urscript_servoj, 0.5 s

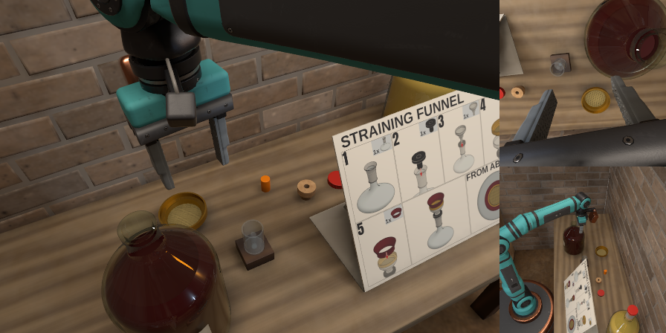R joints -22 -6 98 1 91 24, 546 203 320, -5 0 -100, 3 100 0, 66. Camera 236 294 619, 63 -34 -70, -54 -84 -7
servoj([-0.3867, -0.1023, 1.7020, 0.0222, 1.5856, 0.4187])
rq_move(101)

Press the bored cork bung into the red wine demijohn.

servoj([-0.1598, -0.0283, 1.7972, 0.0714, 1.5938, 0.3011])
